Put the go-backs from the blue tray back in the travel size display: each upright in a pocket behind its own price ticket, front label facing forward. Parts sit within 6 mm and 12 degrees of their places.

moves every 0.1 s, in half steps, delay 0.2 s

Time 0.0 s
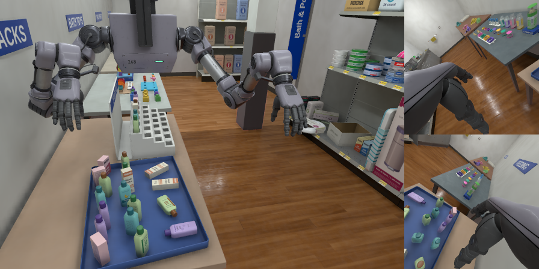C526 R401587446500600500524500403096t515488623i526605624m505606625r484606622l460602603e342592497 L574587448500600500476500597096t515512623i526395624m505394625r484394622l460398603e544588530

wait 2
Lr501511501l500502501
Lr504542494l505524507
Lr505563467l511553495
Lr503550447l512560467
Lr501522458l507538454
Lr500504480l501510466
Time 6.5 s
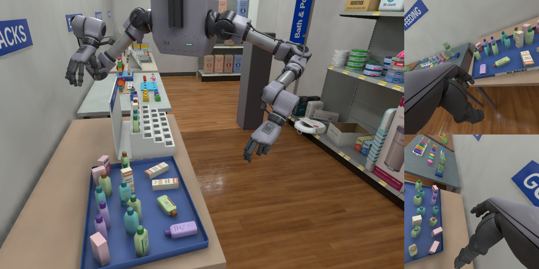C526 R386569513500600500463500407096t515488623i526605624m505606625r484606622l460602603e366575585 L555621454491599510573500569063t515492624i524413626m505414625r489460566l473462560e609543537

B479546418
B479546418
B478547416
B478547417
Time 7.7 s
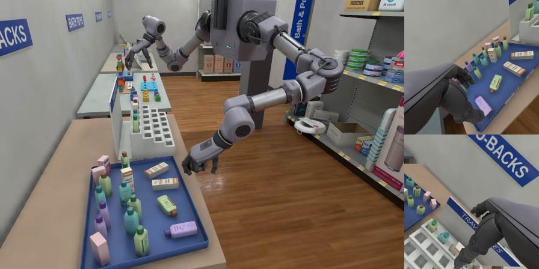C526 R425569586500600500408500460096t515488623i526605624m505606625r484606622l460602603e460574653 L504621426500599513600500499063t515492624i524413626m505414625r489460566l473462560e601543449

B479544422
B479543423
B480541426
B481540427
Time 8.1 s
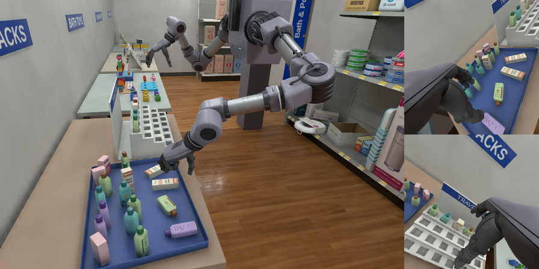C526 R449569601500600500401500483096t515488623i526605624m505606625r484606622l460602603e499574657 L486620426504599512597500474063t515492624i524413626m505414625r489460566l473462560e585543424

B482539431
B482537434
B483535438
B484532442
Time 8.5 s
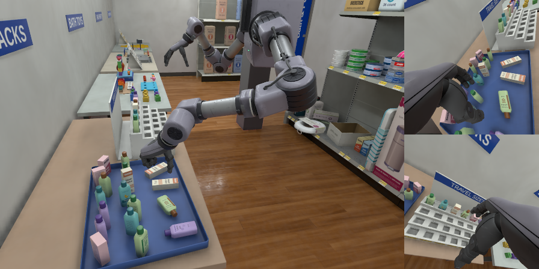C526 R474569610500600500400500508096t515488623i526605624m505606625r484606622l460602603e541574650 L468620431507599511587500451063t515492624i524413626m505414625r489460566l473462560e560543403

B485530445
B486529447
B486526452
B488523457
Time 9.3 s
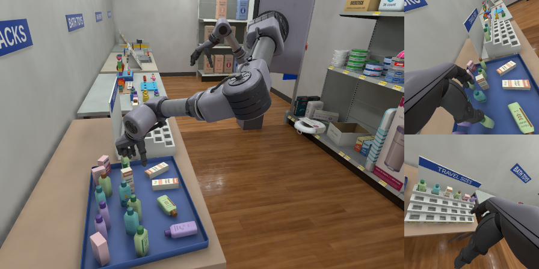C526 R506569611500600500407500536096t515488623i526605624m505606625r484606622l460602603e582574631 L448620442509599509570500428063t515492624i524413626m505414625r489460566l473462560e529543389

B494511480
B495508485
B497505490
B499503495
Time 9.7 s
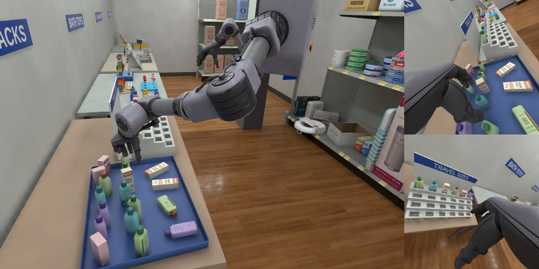C526 R513569611500600500409500542096t515488623i526605624m505606625r484606622l460602603e590575625 L445620446510599508565500424063t515492624i524413626m505414625r489460566l473462560e521543387

hold
hold
hold
L514516491501504498500
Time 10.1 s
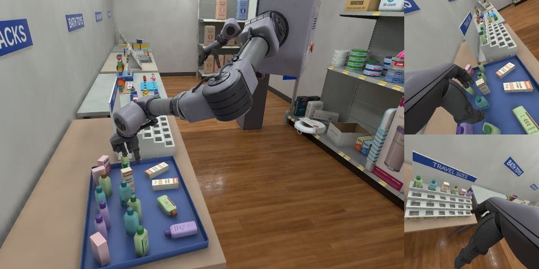C526 R514569610500600500410500543096t515488623i526605624m505606625r484606622l460602603e591575624 L444620446510599508564500423063t515492624i524413626m505414625r489460566l473462560e520543387

L531536478501508498500
L544552468502512497500
L552562464504516495500
L561574458504518495500
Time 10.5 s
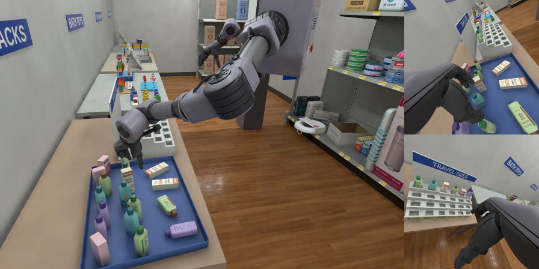C526 R514569611500600500410500543096t515488623i526605624m505606625r484606622l460602603e591575624 L448626443511599509561500421063t515492624i524413626m505414625r489460566l473462560e521542386

L567580453502518494500
L571582451502520494500
L571582451504520495500
L570582450502520494500
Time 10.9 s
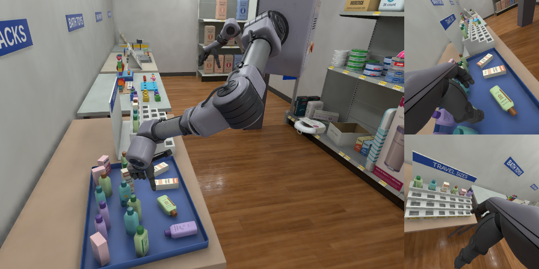C526 R514569611500600500410500543096t515488623i526605624m505606625r484606622l460602603e591575624 L463643433516598509549500413063t515492624i524413626m505414625r489460566l473462560e526547386

L570584450502520494500
L561574458502518494500
L553566462501516496500
L538554473500512497500
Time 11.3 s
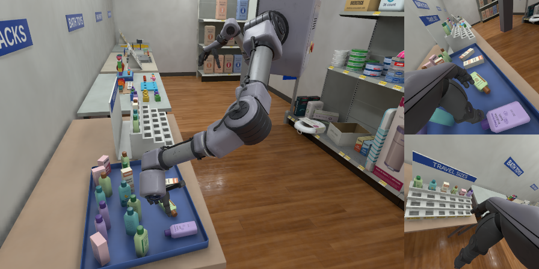C526 R514569611500600500410500543096t515488623i526605624m505606625r484606622l460602603e591575624 L480663422523597509535501406063t515492624i524413626m505414625r489460566l473462560e535563392

L526546482500508497500
L512526491
hold
L498500499
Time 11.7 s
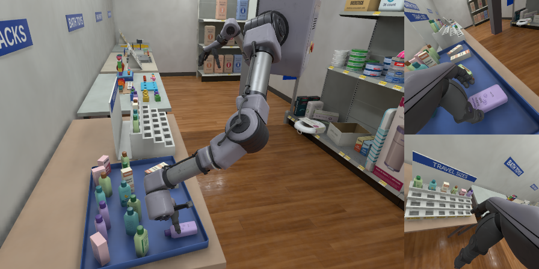C526 R514569611500600500410500543096t515488623i526605624m505606625r484606622l460602603e591575624 L486672418525597509529501404063t515492624i524413626m505414625r489460566l473462560e535570398

hold
L500502500t500497500i500501500m500502500
L498514499t500494500i500504500m500505500
L497526498498502499500t500494500m500505500
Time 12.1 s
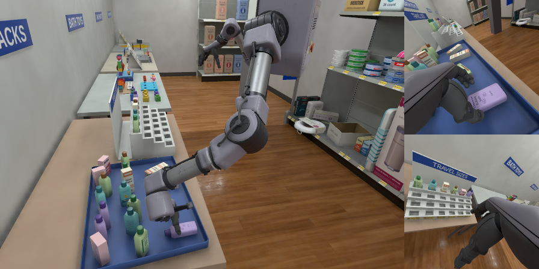C526 R514569611500600500410500543096t515488623i526605624m505606625r484606622l460602603e591575624 L486672417525597508529500404063t515492624i524414626m505414625r489460566l473462560e535571398

L497528500t500495500i500504500m500505500
L500524500t500496500i500505500m500505500
L500514500t500496500m500505500
Lt500496500i500505500m500505500
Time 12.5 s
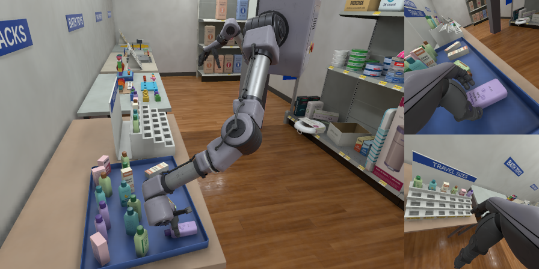C526 R514569611500600500410500543096t515488623i526605624m505606625r484606622l460602603e591575624 L486677417525596507528500404052t515486624i524418626m505420625r489460566l473462560e533575403

Lt500496500i500505500m500505500
Lt500501500i499506500m500501500
Li499506500
Lt500499500i500501500m500501500
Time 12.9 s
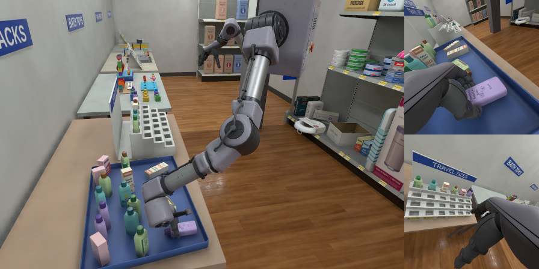C526 R514569611500600500410500543096t515488623i526605624m505606625r484606622l460602603e591575624 L486679417525596507528500404044t515483624i523425626m505425626r489460566l473462560e532576405

Lt500492499i500501499m500504499r500500499l500500499
L501496498t501487499i500503499m500505499r500500497l500500497
L502476501499498502500t501487498i500505499m500506498
L502456504r500500497
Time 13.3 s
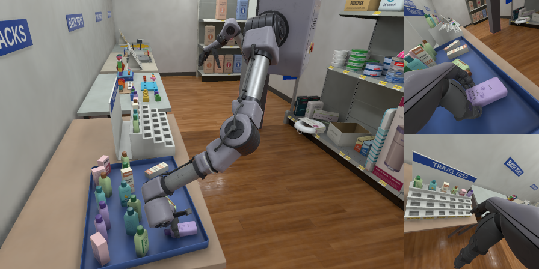C526 R514569611500600500410500543096t515488623i526605624m505606625r484606622l460602603e591575624 L486678417525597507528500404042t515483624i523426625m505425625r489460565l473462558e533576404

L509444514498498506500t501488498i499507499m500507498r500500497l500500498
L518440533496496515500l500500498
L532446551494492521500r500500497l500500498
L539452564493490522500l500500498
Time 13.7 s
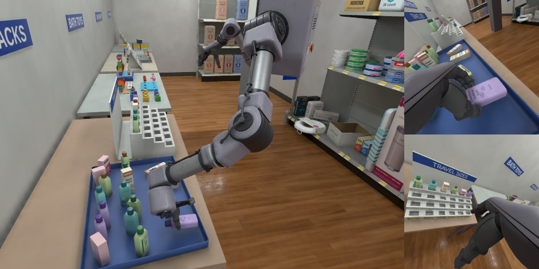C526 R514569611500600500410500543096t515488623i526605624m505606625r484606622l460602603e591575624 L487669419521598505529499404041t515482624i523426625m505426625r489460561l473462556e537568395

L541460563493492522500r500499497l500499498
L532468554494494521500
L525474546497494518500
L520478540498494513500i500506499r500499498l500499498
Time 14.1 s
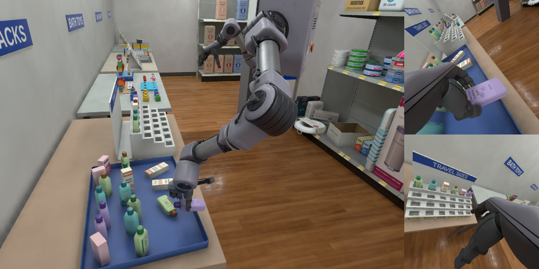C526 R514569611500600500410500543096t515488623i526605624m505606625r484606622l460602603e591575624 L494659432505600500535498406041t515482624i523426625m505426625r488459558l473462553e544550383

L519478534496496512500
L519478532495496514500
L518482529496496512500
L514486525496496509500
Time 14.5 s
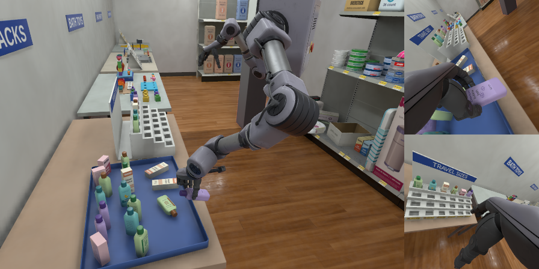C526 R514569611500600500410500543096t515488623i526605624m505606625r484606622l460602603e591575624 L499654440494600497539500408041t515482624i523426625m505426625r488458556l472461551e556550383

L506492515
L502496504498498503500
hold
hold
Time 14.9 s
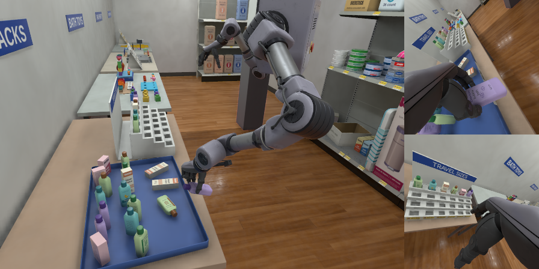C526 R514569611500600500410500543096t515488623i526605624m505606625r484606622l460602603e591575624 L501651444489599494541499409041t515482624i523426625m505426625r488458556l472461551e566554386

B501500499
B505497494
B513492483
B524485470
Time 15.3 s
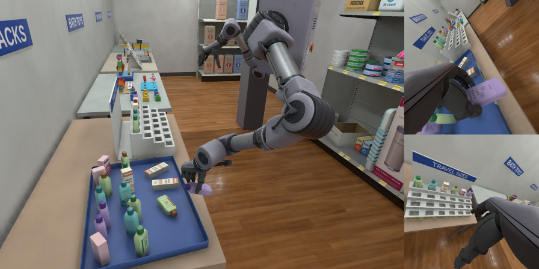C526 R514569611500600500410500544096t515488623i526605624m505606625r484606622l460602603e591575624 L500651444488599494541499409041t515482624i523426625m505426625r488458556l472461551e567554387

B533479458
B540474449
B546470442
B550466436
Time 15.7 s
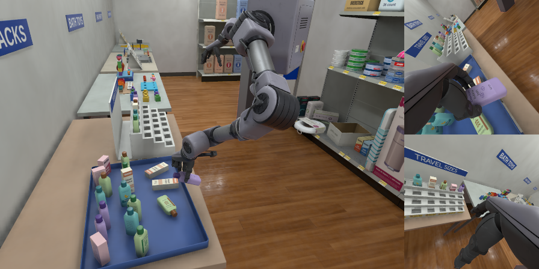C526 R518569629500600500415500552096t515488623i526605624m505606625r484606622l460602603e595575632 L487651465488599495532499405041t515482624i523426625m505426625r488458556l472461551e551554398

B553464432
B553464431
B553464431
B550466435
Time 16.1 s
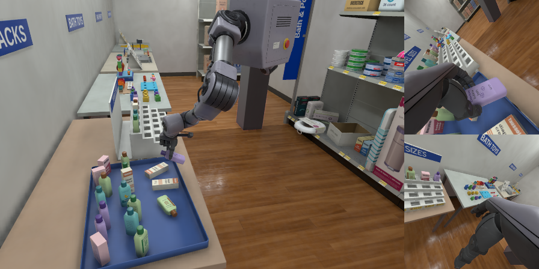C526 R531569663500600500427500568096t515488623i526605624m505606625r484606622l460602603e607574651 L468651509487599497513499401041t515482624i523426625m505426625r488458556l472461551e519554429

B544470442
B539474449
B532479459
B524485469
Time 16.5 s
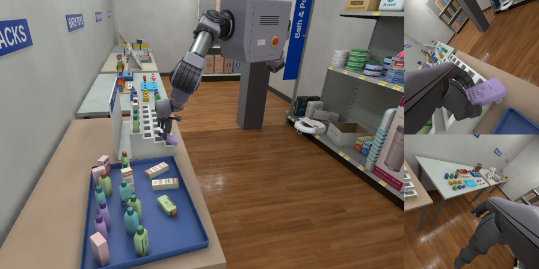C526 R550569694500600500441500581096t515488623i526605624m505606625r484606622l460602603e622574667 L458651554487599500493499400041t515482624i523426625m505426625r488458556l472461551e492554468

B514491481
B505497493
hold
hold
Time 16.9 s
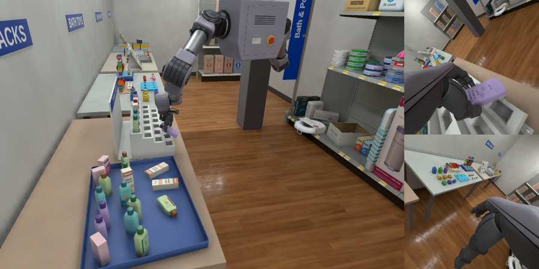C526 R560569706500600500448500586096t515488623i526605624m505606625r484606622l460602603e631574674 L457651574487599501485499401041t515482624i523426625m505426625r488458556l472461551e481554489

hold
hold
L490494520501498508500
L479488544501494516500
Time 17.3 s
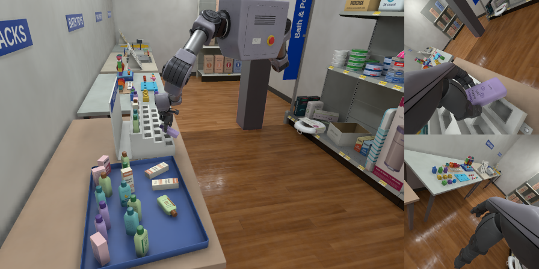C526 R559569705500600500448500585096t515488623i526605624m505606625r484606622l460602603e631575674 L457651573487599501485499401041t515482624i523426625m505426625r488458556l472461551e481554488

L471484566503492522500
L464480578504492528500
L459478592503490532500
L453476603502488537500
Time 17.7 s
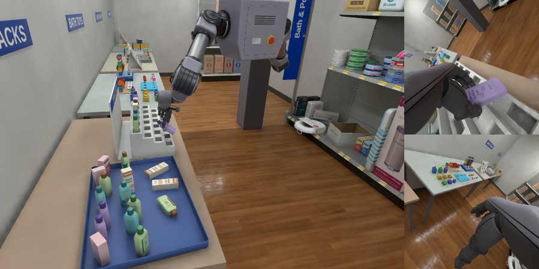C526 R559569705500600500448500586096t515488623i526605624m505606625r484606622l460602603e631575674 L452648583474597502490499401041t515482624i523426625m505426625r488458556l472461551e489563492

L450476607501488538500
L450476607501488538500
L451476603501488538500
L451476606499488539500
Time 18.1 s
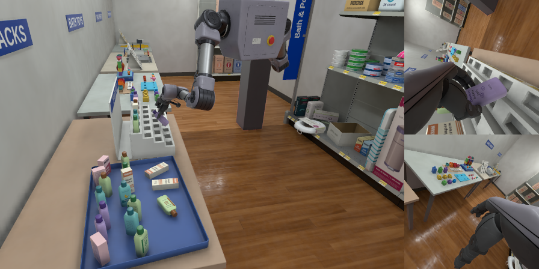C526 R559569705500600500448500586096t515488623i526605624m505606625r484606622l460602603e631575674 L439642609446584500500499400041t515482624i523426625m505426625r488458556l472461551e509591520

L451478606499488539500
L451478603499488539500
L453478600497488538500
L455480594495490534500
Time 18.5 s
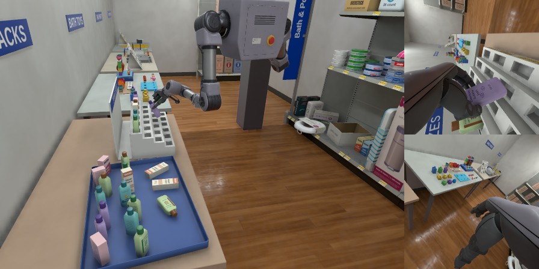C526 R559569705500600500448500586096t515488623i526605624m505606625r484606622l460602603e631575674 L429637628428569494508500400041t515482624i523426625m505426625r488458556l472461551e515599543

L460484587497492530500
L459484585497492530500
L459486585496492529500
L460488577494492528500
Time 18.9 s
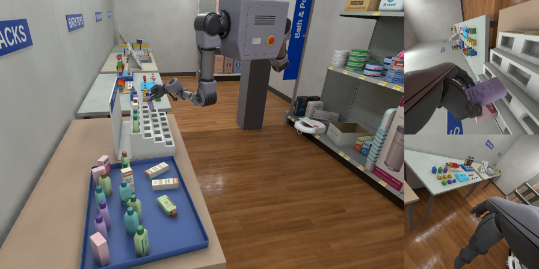C526 R559569705500600500448500586096t515488623i526605624m505606625r484606622l460602603e631575674 L419632649414548485517500401041t515482624i523426625m505426625r488458556l472461551e511601565

L465500566495494524500
L472512554496496519500
L482524534498498513500
L491530518500498507500
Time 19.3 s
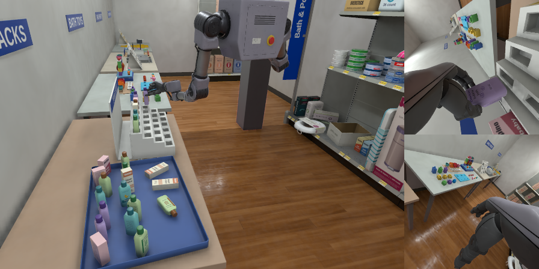C526 R559569705500600500448500586096t515488623i526605624m505606625r484606622l460602603e631575674 L410630664407530478523500403041t515482624i523426625m505426625r488458556l472461551e500598582

L496520505
hold
L500502500
hold
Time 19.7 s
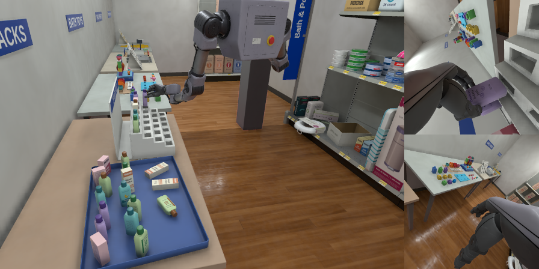C526 R559569705500600500448500586096t515488623i526605624m505606625r484606622l460602603e631575674 L408634668406525476525500403041t515482624i523426625m505426625r488458556l472461551e494595589

L500500500
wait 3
L500500497
hold
hold
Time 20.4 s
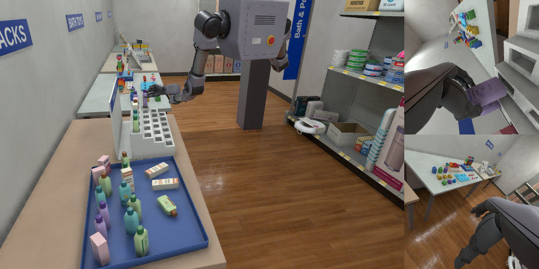C526 R559569705500600500448500586096t515488623i526605624m505606625r484606622l460602603e631575674 L408635668406526477524500403041t515482624i523426625m505426625r488458556l472461551e494595588

hold
L497502500501498498500
L496504499502498497500
L497512500
L500524500
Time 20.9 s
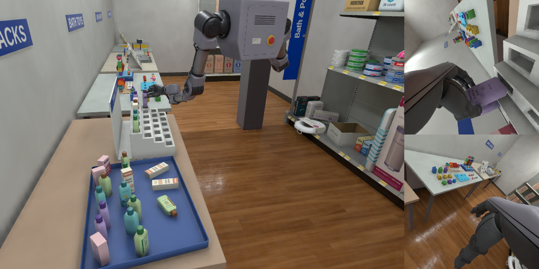C526 R559569705500600500448500586096t515488623i526605624m505606625r484606622l460602603e631575674 L408635668407527476525501403041t515482624i523426625m505426625r488458556l472461551e494595588

L500534500
L500536500
L500524500
L500508500
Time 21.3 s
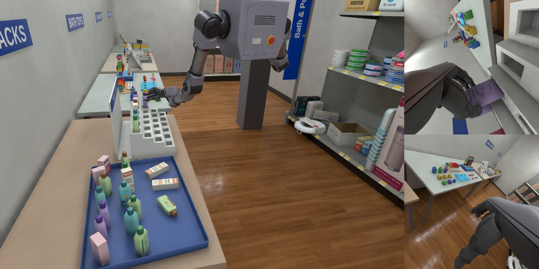C526 R559569705500600500448500586096t515488623i526605624m505606625r484606622l460602603e631575674 L408641668407527476525501403041t515482624i523426625m505426625r488458556l472461551e492594590

hold
hold
L500504500t500491498i500504499m500505499r500499500l500499500
L500506500t500497500i500501500m500502500r500499500
L499506502t500501500i500499500m500499500r500501500l500501500
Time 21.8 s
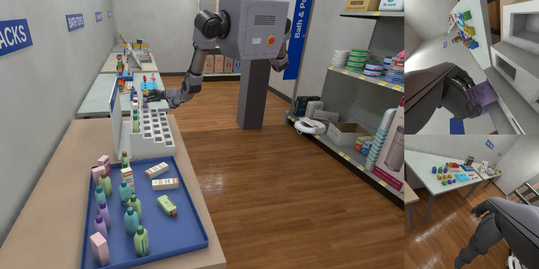C526 R559569705500600500448500586096t515488623i526605624m505606625r484606622l460602603e631575674 L408643667407527476525501403041t515482624i523426625m505426625r488458556l472461551e490593591

Lr500501500l500501500
L500502500i500499500m500499500
L503500500t500501500i500499500m500499500
L513490502t500503500i500497500m500497500
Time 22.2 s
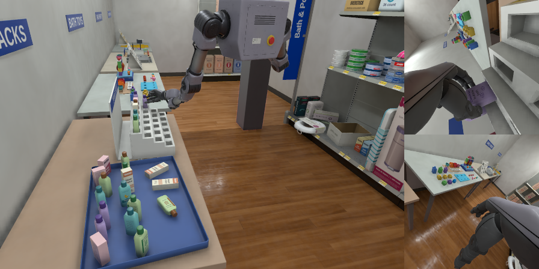C526 R559569705500600500448500586096t515488623i526605624m505606625r484606622l460602603e631575674 L408644668407527476525501403044t515484624i523425625m505424625r488458556l472461551e490592592

L525478506501498498500t500507500i501493500m500493500r500501503l500501502
L544466505502496497500t500509500i501490500m500491500r500501505l500501505
L553458499504494495500t500506500r500501505l500502505
L549462474509484484500r500501506l500501505
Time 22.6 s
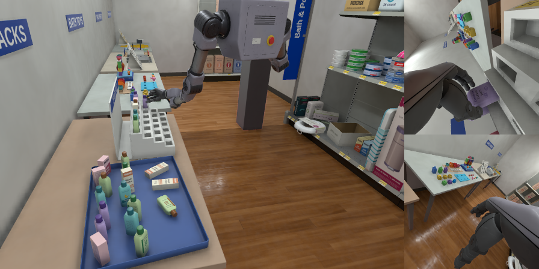C526 R559569705500600500448500586096t515488623i526605624m505606625r484606622l460602603e631575674 L411642668407528476526501403051t515487624i523421625m505421625r488458556l473461552e493594591

L537470448515472474500i500499500r500501505l500500504
L517488428521468468500r500500504
L501502418524466468500r500500502
L499508412527466468500
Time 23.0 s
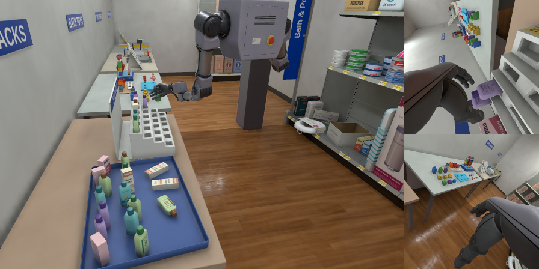C526 R559569705500600500448500586096t515488623i526605624m505606625r484606622l460602603e631575674 L421634662415541467537504407064t515493624i524414625m505414625r489460564l473463558e507597586

L505510414529466472500
L515512414530464473500
L523512415533466472500
L529512417535468476500
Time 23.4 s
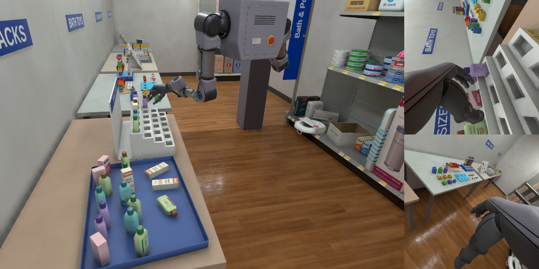C526 R559569705500600500448500586096t515488623i526605624m505606625r484606622l460602603e631575674 L423637641440570461563511423064t515493624i524414625m505414625r489460566l473462559e513600574

L536512415537466480500
L542514417538468483500
L549516417539468484500
L550514420538470489500
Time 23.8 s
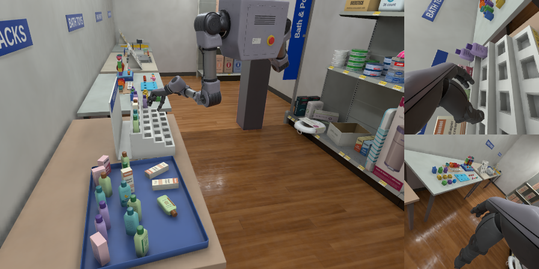C526 R559569705500600500448500586096t515488623i526605624m505606625r484606622l460602603e631575674 L430640626461587469580516442064t515493624i524414625m505414625r489460566l473462559e517600562

L551514425539472491500
L544512438532478494500
L535510454524484495500
L518504476514490498500
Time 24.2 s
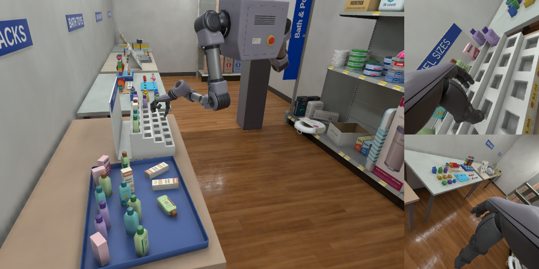C526 R559569705500600500448500586096t515488623i526605624m505606625r484606622l460602603e631574674 L442644609475596490592521467064t515493624i524414625m505414625r489460566l473462559e527597542

L506502492
hold
hold
B499500501
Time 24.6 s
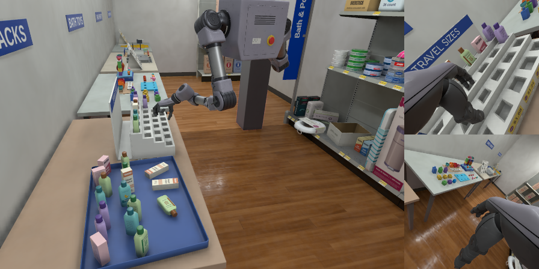C526 R559569705500600500448500586096t515488623i526605624m505606625r484606622l460602603e631575674 L447645603477597500595523478064t515493624i524414625m505414625r489460566l473462559e532594534

B494502507
B484506519
B472509534
B462512546
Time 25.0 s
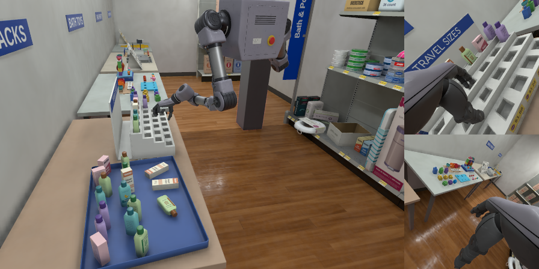C526 R557568702500600500446500584096t515488623i526605624m505606625r484606622l460602603e629575673 L447645597477597499595522480064t515493624i524414625m505414625r489460566l473462559e534594530

B453514557
B447515564
B442516571
B441517572
